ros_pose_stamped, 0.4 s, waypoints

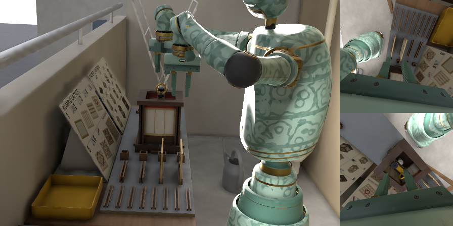R 476 -69 1077, 0 0 -100, -86 50 0, 38. L 401 271 1080, 1 -1 -100, 100 4 1, 30. Base. Camera 397 1537 1415, 3 -95 -31, -100 -4 4
right_pose: {position: {x: 0.4763, y: -0.0687, z: 1.0774}, orientation: {x: -0.499, y: 0.867, z: 0.001, w: 0.002}}
right_gripper: {position: 0.0380}
left_pose: {position: {x: 0.4011, y: 0.2709, z: 1.0803}, orientation: {x: 0.694, y: 0.720, z: 0.000, w: 0.005}}
left_gripper: {position: 0.0304}
base: {forward: 0.0000, left: 0.0000, turn_left: 0.000}

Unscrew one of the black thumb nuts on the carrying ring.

right_pose: {position: {x: 0.4798, y: -0.0759, z: 1.0056}, orientation: {x: -0.416, y: 0.909, z: 0.003, w: 0.001}}
left_pose: {position: {x: 0.4009, y: 0.2706, z: 1.0800}, orientation: {x: 0.694, y: 0.720, z: 0.000, w: 0.005}}
